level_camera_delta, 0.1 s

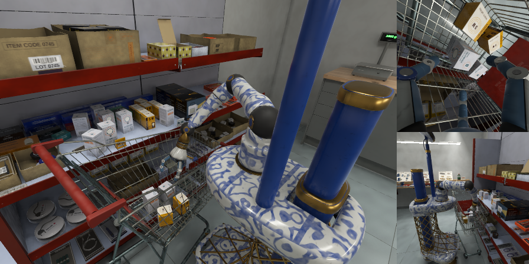R -103 747 835, -28 90 -34, -57 -44 -69, 99, tips 0 -58 147, 50 28 147, -50 29 147. Base. Camera 1413, 2 50 86, 100 -5 0

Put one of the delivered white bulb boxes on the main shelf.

R495517493500500500492t500502500i498499500m502499500 B500500500
